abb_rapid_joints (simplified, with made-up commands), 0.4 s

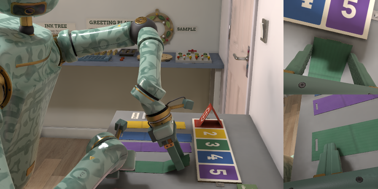R joints 57 45 -59 129 -120 60 -44, 420 -12 709, -3 82 -57, 100 3 -1, 0. L joints 127 11 -117 104 -130 77 79, 588 16 722, 42 0 -91, 1 -100 0, 68. Torso joints 99. Base. Camera 583 -962 1200, -10 95 -29, 99 10 0
T_ROB_R: MoveAbsJ [56.6,44.5,-58.7,129.2,-119.6,60.1,-44.0], v10, fine, tool0;
T_ROB_R: g_MoveTo 0.0;
T_ROB_L: MoveAbsJ [126.8,10.6,-117.0,103.9,-130.3,77.1,78.6], v10, fine, tool0;
T_ROB_L: g_MoveTo 68.2;
Set_torso [99.1];
Set_base [0.0,0.0,0.0];

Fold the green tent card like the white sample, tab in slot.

T_ROB_R: MoveAbsJ [56.7,44.5,-59.0,129.0,-120.1,60.3,-43.9], v10, fine, tool0;
T_ROB_R: g_MoveTo 0.1;
T_ROB_L: MoveAbsJ [131.8,3.5,-125.8,117.3,-158.8,88.9,103.1], v150, fine, tool0;
T_ROB_L: g_MoveTo 63.8;
Set_torso [98.2];
Set_base [0.0,-0.1,0.0];
